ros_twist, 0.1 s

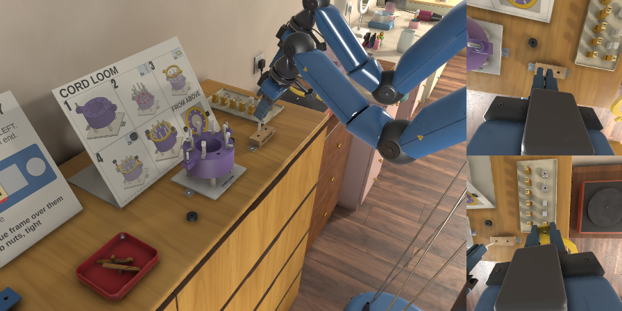R 599 -308 1194, 43 -8 -90, -18 -98 0, 23. L 607 -95 1134, 38 -13 -92, -33 -94 0, 7. Camera 464 869 1676, 18 -80 -58, -97 -23 2

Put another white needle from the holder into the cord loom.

right_twist: {linear: {x: 0.000, y: 0.000, z: 0.000}, angular: {x: 0.00, y: 0.00, z: 0.00}}
right_gripper: {position: 0.010}
left_twist: {linear: {x: 0.016, y: 0.049, z: 0.219}, angular: {x: -0.01, y: 0.04, z: -0.13}}
left_gripper: {position: 0.000}
